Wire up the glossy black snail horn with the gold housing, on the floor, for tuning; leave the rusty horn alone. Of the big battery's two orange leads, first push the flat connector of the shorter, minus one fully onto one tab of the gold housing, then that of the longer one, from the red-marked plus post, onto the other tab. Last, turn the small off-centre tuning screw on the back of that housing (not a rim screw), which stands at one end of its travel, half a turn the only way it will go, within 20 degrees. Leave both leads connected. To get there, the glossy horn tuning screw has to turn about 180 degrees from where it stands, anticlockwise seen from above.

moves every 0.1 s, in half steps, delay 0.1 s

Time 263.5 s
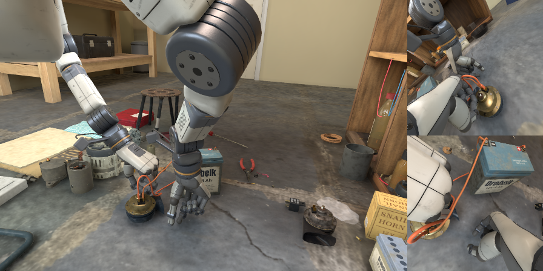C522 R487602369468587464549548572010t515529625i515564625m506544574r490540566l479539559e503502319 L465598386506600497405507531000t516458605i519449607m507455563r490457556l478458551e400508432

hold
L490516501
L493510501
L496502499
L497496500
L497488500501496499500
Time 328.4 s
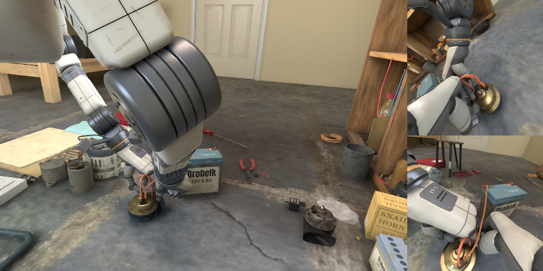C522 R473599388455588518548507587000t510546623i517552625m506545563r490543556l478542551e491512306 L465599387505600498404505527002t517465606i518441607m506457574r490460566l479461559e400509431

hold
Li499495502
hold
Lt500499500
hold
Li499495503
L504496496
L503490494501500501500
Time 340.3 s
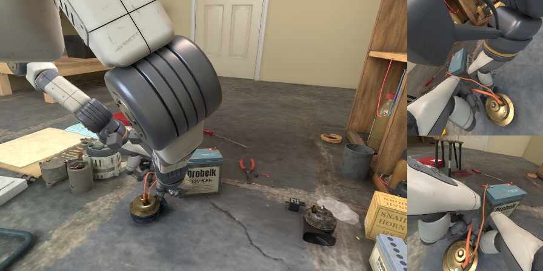C522 R474599388456588517548507587000t509548622i517552625m506545563r490543556l478542551e491512306 L466591389500600499414499449000t523454581i517450625m506456578r490460570l476462561e391516411

hold
hold
Rt507515494i504481492
Ri504481491 Lt500500499
hold
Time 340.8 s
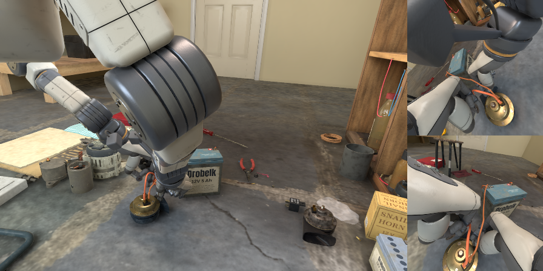C522 R474599388456588517548507587000t509547622i517551625m506545563r490543556l478542551e491512306 L466591389500600499414499449000t521455581i517452625m506457574r490460566l478461559e391516411

hold
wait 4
L497504491
L496510484
L497512486
L497512491
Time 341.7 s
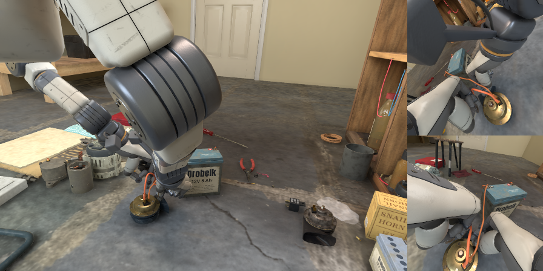C522 R474599388456588517548507587000t509547622i517551625m506545563r490543556l478542551e491512306 L466592387500600499414499449000t521455580i517452625m506457574r490460566l478461559e391516410

hold
L499502496
hold
hold
hold
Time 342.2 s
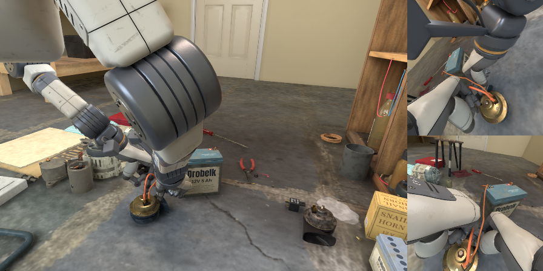C522 R474599388456588517548507587000t509547622i517551625m506545563r490543556l478542551e491512306 L465593386500600499414499449000t521455580i517452625m506457574r490460566l478461559e391517409

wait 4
L501504501
L500508500
L499510499
Rt507516494 L496510499
hold
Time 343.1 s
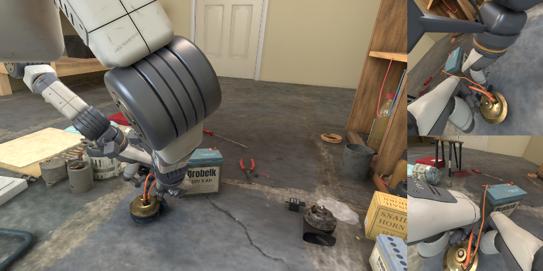C522 R474599388456588517548507587000t509547622i517551625m506545563r490543556l478542551e491512306 L466594386500600500414500449000t521455580i517452625m506457574r490460566l478461559e392517408

L496508496
L499504496500500500500i500502499
hold
Li500503499
Li499500500
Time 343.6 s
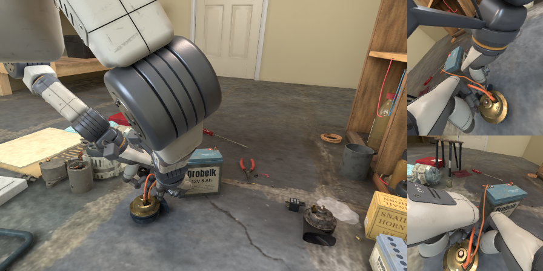C522 R473599388456588517548507587000t509548622i517551625m506545563r490543556l478542551e491512306 L465595386500600500414500449000t521455580i517450625m506457574r490460566l478461559e392517408

L496504496i500501500
L496506496i500503499
Rt507515494i504482492 L496508496i500504499
Rt507514493 L494512494i501505498
L493512493
Rt507515494 Li500503499
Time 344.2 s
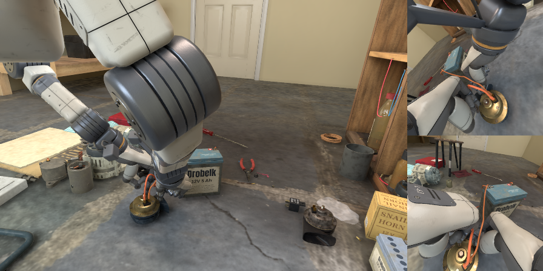C522 R473599388456588517548507587000t509547622i517551625m506545563r490543556l478542551e491512306 L466595387501600501414501449000t521455580i517452625m506457574r490460566l478461559e392517408

hold
Ri504482491
R500518489 L492512494
hold
L493510496i500501500
L496506499
L497498500
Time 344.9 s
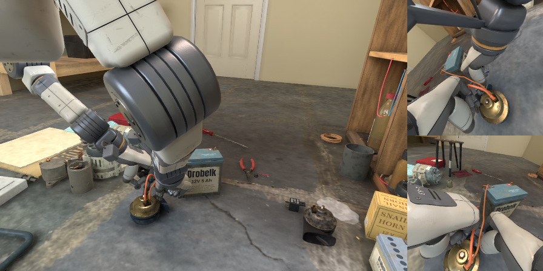C522 R473599388456588517548507587000t509547622i517551625m506545563r490543556l478542551e491512306 L466595386501600500414501449000t521456580i517453624m506457574r490460566l478461559e392517408

L499490501
Ri504481492 L497484503
Ri504482492 L490480504
L479478504i500499500
Ri504481491 L460480505500502500500
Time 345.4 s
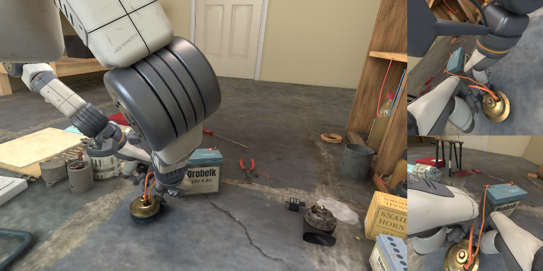C522 R473599388456588517548507587000t509547622i517551625m506545563r490543556l478542551e491512306 L464592387500600500414500449000t521456580i517454624m506457574r490460566l478461559e390516409

L448484506501506499500
L441494502501512496500i500499501e463470531
L439500498501518496500
L438502496501522496500
L449504496501518496500
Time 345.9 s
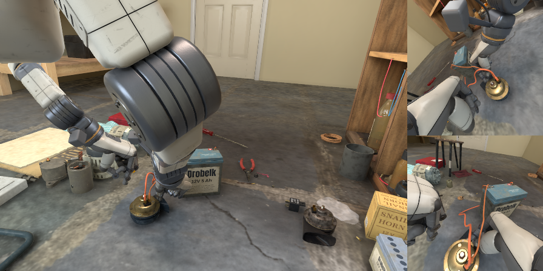C522 R473599388456588517548507587000t509547622i517551625m506545563r490543556l478542551e491512306 L450589388502600501410503456000t521456580i517452625m506457574r490460566l478461559e380509416

L472504497500510497500
hold
hold
hold
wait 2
L503500500
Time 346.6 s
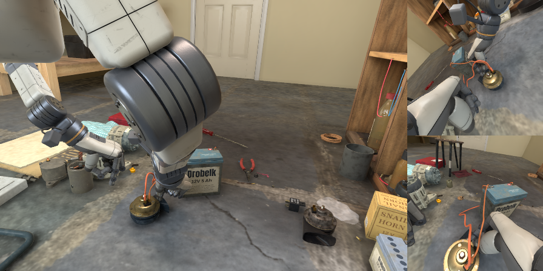C522 R473599388456588517548507587000t509547622i517551625m506545563r490543556l478542551e491512306 L444589387505600501407505464000t521456580i518452625m506457574r490460566l478461559e377505419

hold
L501500501
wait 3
Lt500500506i499494502
Lt498505524i497478504
Lt496526541i497457503
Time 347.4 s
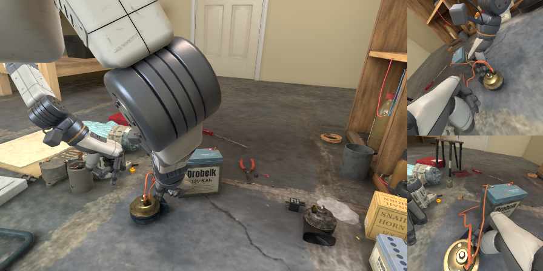C522 R473599388456588517548507587000t509547622i517551625m506545563r490543556l478542551e491512306 L444589388505600501407505464000t521455581i517451625m506457574r490460566l478461559e377505419

Lt495549537i499457499
Lt496551520i500464496l501500500
Ri504482492 Lt498530504i501480495
Ri504483492 L497504500501500501500t499518497
Rt507514493 Lt499507498
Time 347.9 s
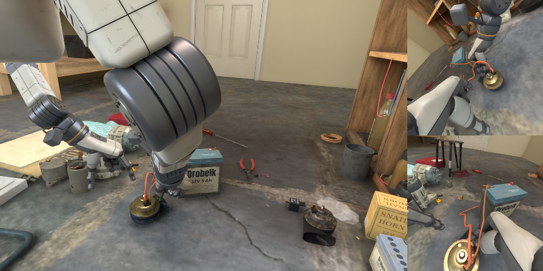C522 R473599388456588517548507587000t509547622i517551625m506545563r490543556l478542551e491512306 L444589388505600501407505464064t516506625i515398625m506457574r490460566l478461559e377505419

Li500499500
Rt506513493 Lt500501500
Rt506512493i504484493
Rt505512493
Rt506513494
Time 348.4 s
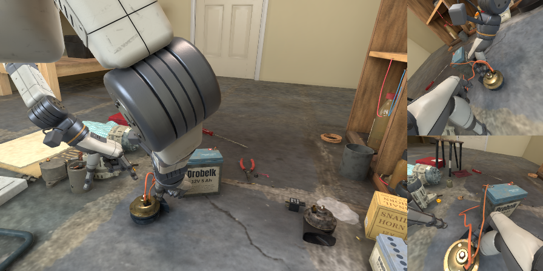C522 R473599388456588517548507587000t509547621i517550625m506545563r490543556l478542551e491513306 L444589388504600502407505464072t515513623i515394624m506457574r490460566l479461559e377505419

hold
Rt506514495i504485493
Rt506515495
Rt507515495
Ri504484493
Rt507515495
Ri504483492
Rt508516495
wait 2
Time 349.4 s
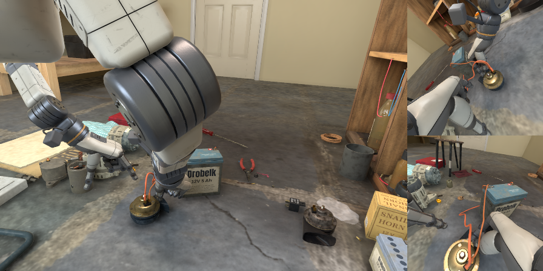C522 R473599388456588517548507587000t509547622i517550625m506545563r490543556l478542551e491512306 L444589388504600502407505464072t515512623i515394624m506457574r490460566l479461559e377505419

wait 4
Rt508515493
Rt507514493i504483492
Ri505484492
Rt506511494i504487494m500500499r499501499l500501499
Rt505502499i503496499m500501497r499501498l500501498
Rt504497500i502501501m500500499r500500499l500500499
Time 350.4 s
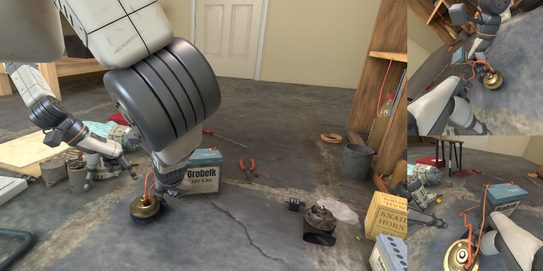C522 R473599387456588517548508587000t511549621i522548624m506545562r490543556l478542551e491513306 L444589388504600502407505464072t515512623i515394624m506457574r490460566l479461559e377505419

Rt501500499i497500500m500499503r500499502l501499502
Rt503508497i500489495
Rt504512496i501485492m500500502
Ri498487493
Rt502506499i496493497r500500499l500500499
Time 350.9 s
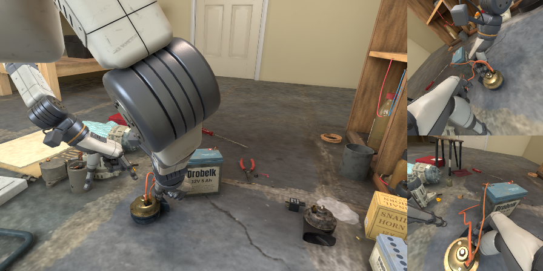C522 R473600387456588517548508587000t512551619i521546623m506545564r490543557l478541552e491513306 L444589388504600502407505464072t515512623i515394624m506457574r490460566l479461559e377505419

Rt506507498i502491496l500500499
Rt507508498i502490496
Rt506509497i500489494
Rt504510496
Rt505511496i499487493m500500499
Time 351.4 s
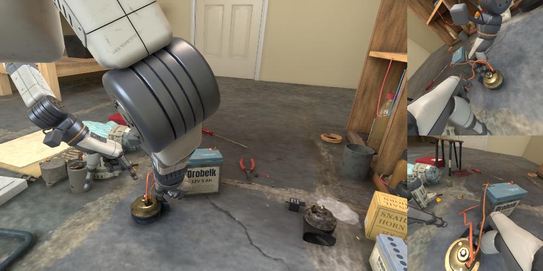C522 R473599387456588517548508587000t511552620i520546624m506545564r490542556l478541551e491513306 L444589388504600502407505464072t515512623i515394624m506457574r490460566l479461559e377505419

Rr500501500
hold
hold
Rr500500499
hold
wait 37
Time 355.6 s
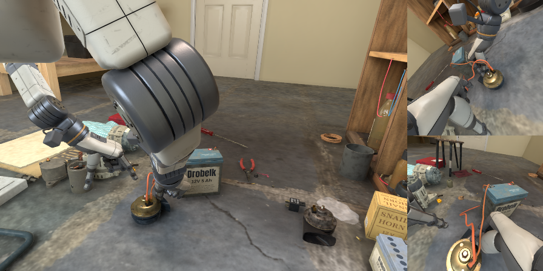C522 R473599388456588517548507587000t509552620i518546623m506545563r490543556l478541551e491513306 L444589388504600502407505464072t515512623i515394624m506457574r490460566l479461559e377505419

hold
hold
hold
hold
hold
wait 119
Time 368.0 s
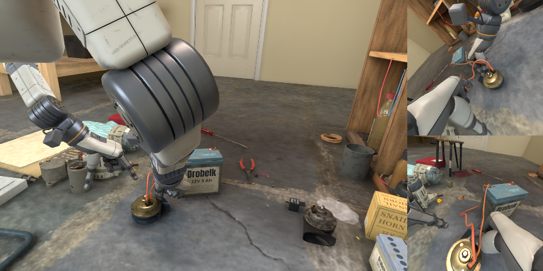C522 R473599387456588517548507587000t509552620i518546623m506545563r490543556l478541551e491513306 L444589388504600502407505464072t515512623i515394624m506457574r490460566l479461559e377505419

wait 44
Lt500493502i500510502
Lt500486501i500518498
Li500516497
Lt500489500i500513488
Li500512485
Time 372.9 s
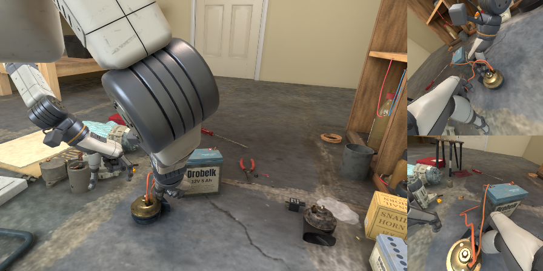C522 R473599387456588517548507587000t509552620i518546623m506545563r490543556l478541551e491513306 L444589388504600502407505464052t515501626i516413622m506457574r490460566l479461559e377505419

Li501511487
L500502500t500493494i501510494
Lt501488486i502509498
Lt501488483i502512500
Lt500490487i501510500
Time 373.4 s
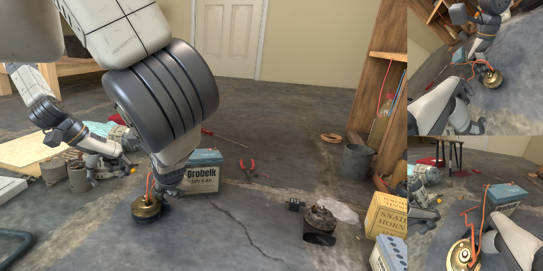C522 R473599387456588517548507587000t509552620i518546623m506545563r490543556l478541551e491513306 L444589388504600502407505464030t516488616i517430608m506457574r490460566l479461559e377505419

Lt500491494i500505500
Lt501490498i500503500
Lt501489500
Lt501490500
Lt500500499i500504498
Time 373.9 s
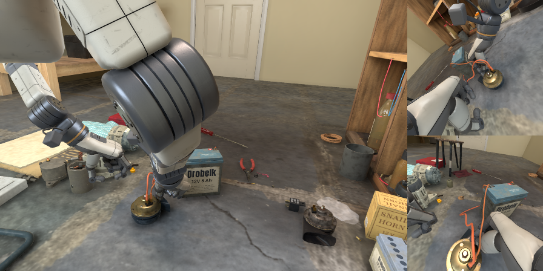C522 R473599387456588517548507587000t509552620i518546623m506545563r490543556l478541551e491513306 L444589388504600502407505464010t517473607i518438608m506457574r490460566l479461559e377505418

Lt501493496i502512494m500500498r500499498l500499498
Lt501499500i500501500m500499500r500499500l500500501
Li499497502l500500501
Lt500500501i499496502m500500501r500500501
Lt500499500i500497501
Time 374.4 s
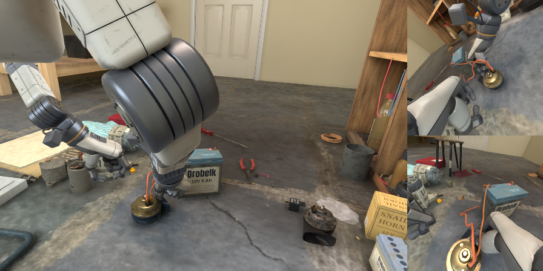C522 R473599387456588517548507587000t509552620i518546623m506545563r490543556l478541551e491513306 L444589388504600502407505464005t518469606i518441607m506456574r490459566l478461560e377505418

hold
Li500498501
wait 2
L514500497500504500500
L530502493500508500500
L536504491500508500500
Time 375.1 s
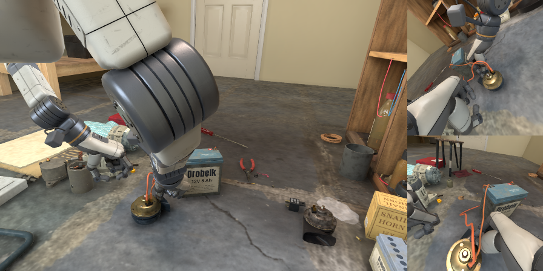C522 R473599387456588517548507587000t509552620i518546623m506545563r490543556l478541551e491513306 L446589387505600502406505466004t518467606i518439608m506457574r490459566l478461560e377506419

L534504492
L533506493500494500500
L531510495500484500500
L533512493500476500500
L533512496500470500500
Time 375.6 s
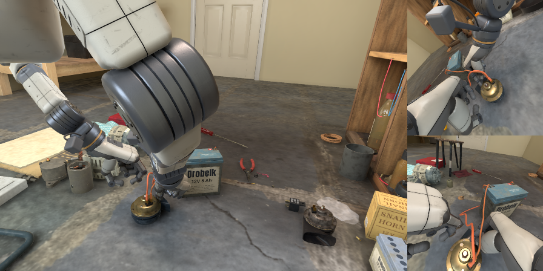C522 R473599387456588517548507587000t509552620i518546623m506545563r490543556l478541551e491513306 L455591385504600502408505461004t518467606i518439608m506457574r490459566l478461560e383511414

L530512496500466500500e525524454
L528512498500464500500e528522454
L524512499500464500500
L520510500501464499500
L516508502501464499500
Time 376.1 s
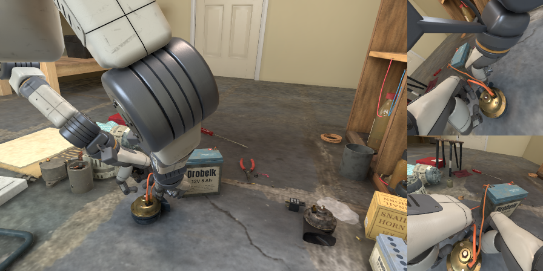C522 R473599387456588517548507587000t509552620i518546623m506545563r490543556l478541551e491513306 L463594384503600503426505433004t518467606i518439608m506457574r490459566l478461560e389517401

L514508503500468500500
L508506500500480500500
L503502500
L500500500
hold
hold
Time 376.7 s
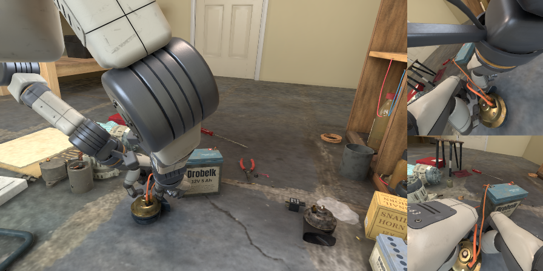C522 R473599387456588517548507587000t509552620i518546623m506545563r490543556l478541551e491513306 L466596385503600504440505420004t518467606i518439608m506457574r490459566l478461560e394520393

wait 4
L500504500
L500510500
L500510500
L500510500
hold
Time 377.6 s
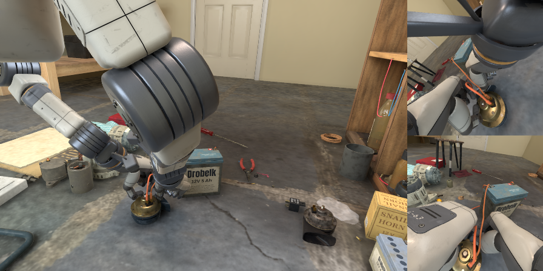C522 R473599387456588517548507587000t509552620i518546623m506545563r490543556l478541551e491513306 L465597385503600504440505420004t518467606i518439608m506457574r490459566l478461560e394520393

hold
Lt500500501
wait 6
Lt500495500i500505500
hold
Li500505500
Li501505500
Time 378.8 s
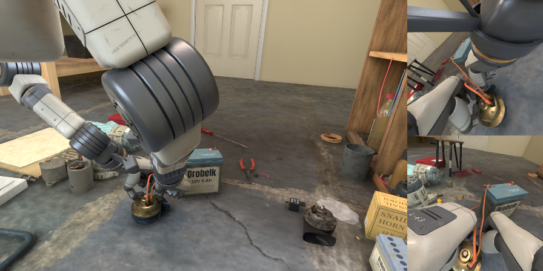C522 R473599387456588517548507587000t509552620i518546623m506545563r490543556l478541551e491513306 L465598385503600504440505420000t518464607i518442608m506457574r490459566l478461560e395520393

Lt500504500i501505500
Li501505499
Li500505499
L499502499t500496498i500504498
Lt501494497i501504497m500500499r500500498l501500498
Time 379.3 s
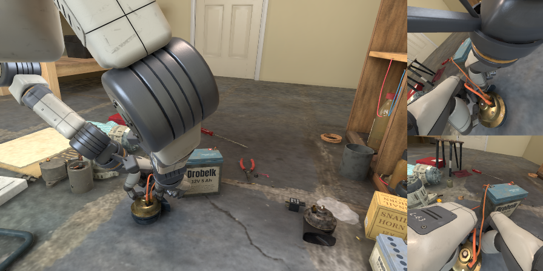C522 R473599387456588517548507587000t509552620i518546623m506545563r490543556l478541551e491513306 L466598385503600504440505420000t517466607i519448608m506457574r490459566l478461560e395520393

Lt501494497i501504497m500500498r500500497
Lt501495498i501505497m500500497l501500497
Lt501494497i501506496r500500497
Li501507496m500500498l500499498
L499500499500508500500t501493497i502508496m500499498
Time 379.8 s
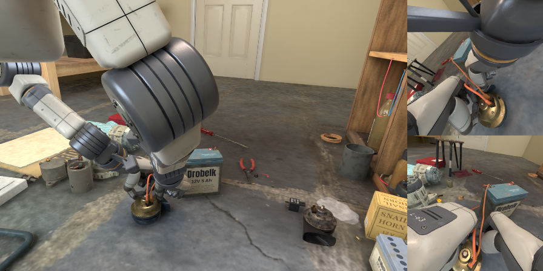C522 R473599387456588517548507587000t509552620i518546623m506545563r490543556l478541551e491513306 L465598385503600504440505420000t517463606i519448608m506457571r490460563l479461557e395520392

L499500499500520500500t501492496i502508495
L499500499499528501500i501509494r500499499
L499502499499532501500t501491495i497509494m500500499l500500499
L499502499500526500500
Lt502490494i500512492r500500499
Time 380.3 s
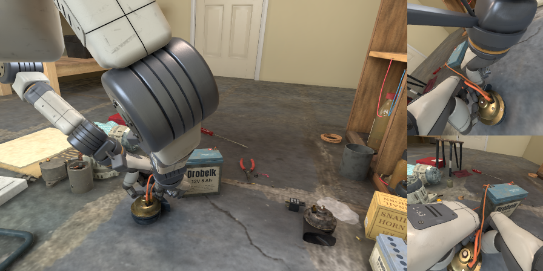C522 R473599387456588517548507587000t509552620i518546623m506545563r490543556l478541551e491513306 L466598385504600503424505435000t517463606i520447609m506456569r490459561l478460555e393519398

L496502501500504500500
Lt502488494i503513492m500500499
hold
L497502500500504503500t501487493i502514491r500499499l501500499
L497502500500516503500t502486492i503515490m500500499
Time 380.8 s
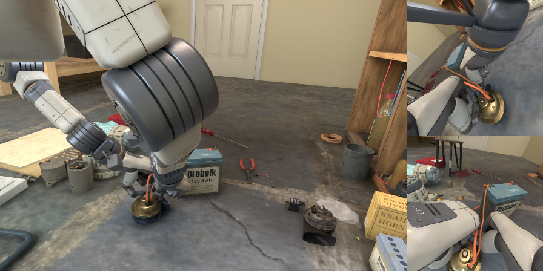C522 R473599387456588517548507587000t509552620i518546623m506545563r490543556l478541551e491513306 L466598385504600503422505438000t517463606i519447609m506456568r490459560l478460555e392519400

L497502500500528500500e498494538
L497502500500532500500t502485491i503516488m500500499r500500499l500499499
L497502500499528501500
Lt502484490i504517487m500500499
hold
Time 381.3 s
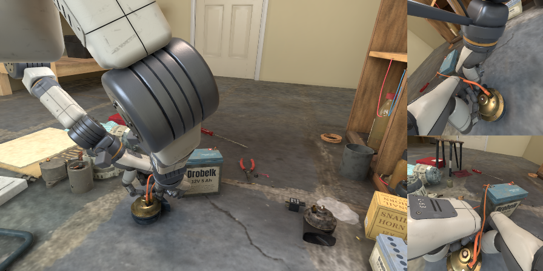C522 R473599387456588517548507587000t509552620i518546623m506545563r490543556l478541551e491513306 L466597385505600502410505457000t518462607i519447609m506456566r490458559l479459553e392517408

L496502501501502501500t502483489i504518486r499500499
hold
Lt503482488i505519485m500499499r500499499l500500499
L496504501500502500500
L496504501500512500500t503480487i505520484r500499499
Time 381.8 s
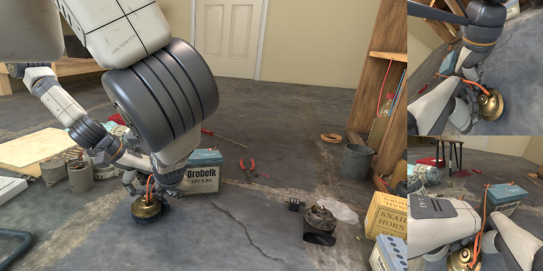C522 R473599388456588517548507587000t509552620i518546623m506545563r490543556l478541551e491513306 L466597385505600502409505458000t517462607i519447609m506455565r490458558l478459553e392517409

L496502501501524501500
L497502500501530501500t503479486i505521483m500500499r500500499
L496504501499532501500
L496504501499522501500t503478485i505522482r500500499l500499499
Lt503478484i506523481m500500499
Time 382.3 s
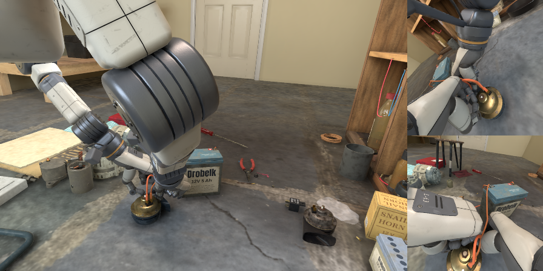C522 R473599387456588517548507587000t509552620i518546623m506545563r490543556l478541551e491513306 L467597385505600501402505479000t518462607i519447609m506455564r490457557l478459552e393515415

hold
hold
L496504501501514501500
L496504501501528501500
L497504500501534501500
L496504499500532500500
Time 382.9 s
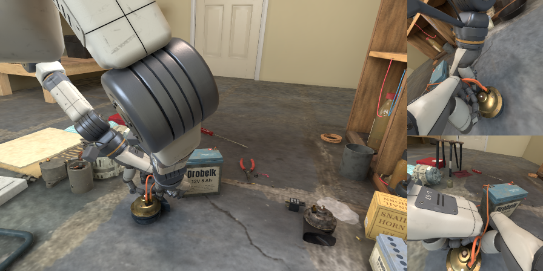C522 R473599387455588518548507587000t509552620i518547624m506545563r490543556l478541551e491513306 L467597385505600500401505490000t518462607i519447609m507455563r490457557l478458551e394514419

L494504497500522500500
hold
hold
L494504494501516501500
L494504494501530501500
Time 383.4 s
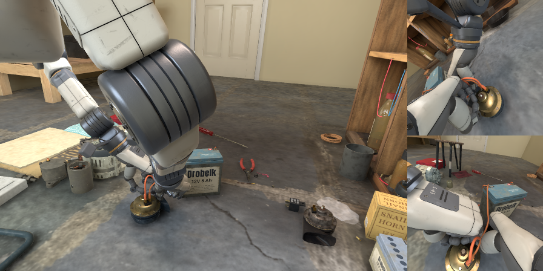C522 R473599387456588518549506587000t509552620i518547624m506545563r490543556l478541551e490513305 L467597386505600499400505504000t518462607i519447609m507455563r490457557l478458551e396512424

L496504493500536500500
L494504491500536500500
L494504491500526500500
hold
hold
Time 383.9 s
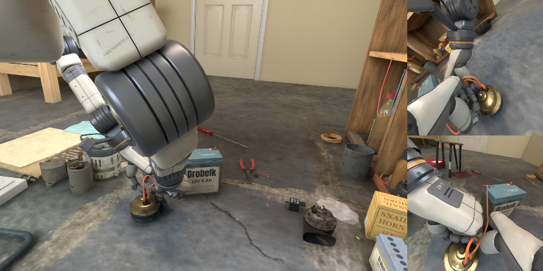C522 R473599387456588519549506587000t509551620i518548624m506545563r490543556l478541551e490513304 L467597386505600497404505526000t519462607i519447609m507455563r490457557l478458551e401509431

L495504489503506500500m500500499r500499499
Lt501483489i504516487m500500502r500500501l501501501
Lt500495497i501503495m500502506r500500504l500501503
Lt499505500i499492498m500500507r500504507l501502504
Lt499507501i499491499m500501505r500502507l501502507
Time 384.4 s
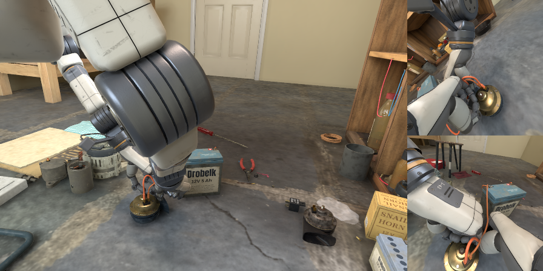C522 R473599387456588519549506587000t509551620i518548624m506545563r490543556l478541551e490513304 L467597386505600498404505527000t519462607i519447609m507456565r490457558l478459552e401509431

Lt499508501i499491500r500501505
L499500487t499503500i499492500m500500502r500500502
Lm500500502r500500502
Lt500499500i499494501m500500502
Lm500500502
